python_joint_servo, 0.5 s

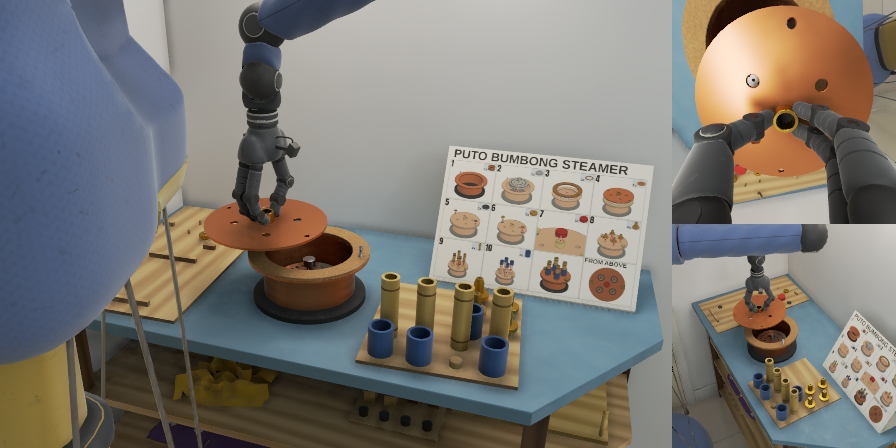R joints 93 39 -120 120 -64 -12 21, 593 -192 186, 0 0 -100, -84 55 0, 21, tips 0 -23 176, 15 20 178, -15 20 178. Torso joints 906. Base. Camera -616 -450 696, 91 9 -40, 10 -100 0
arm.servo_j([1.620, 0.688, -2.094, 2.100, -1.120, -0.211, 0.366])
arm.gripper.move(0.021)
arm.move_thumb(0.000, -0.023, 0.176)
arm.move_index(0.015, 0.020, 0.178)
arm.move_middle(-0.015, 0.020, 0.178)
torso.move(0.906)
base.move(0.000, 0.000, 0.000)

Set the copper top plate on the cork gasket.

arm.servo_j([1.640, 0.818, -2.172, 2.089, -1.066, -0.224, -0.163])
arm.gripper.move(0.006)
arm.move_thumb(0.000, 0.000, 0.166)
arm.move_index(0.015, 0.002, 0.170)
arm.move_middle(-0.015, 0.003, 0.171)
torso.move(0.908)
